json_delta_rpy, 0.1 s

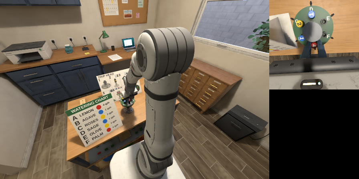R 460 -12 183, 16 2 -99, 15 -99 1, 16. Base. Camera 1 120 743, 68 -27 -68, -36 -93 0

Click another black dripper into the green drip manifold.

{"arm": {"position": {"x": 0.1, "y": 0.0, "z": -2.3}, "grip": 0.10}}
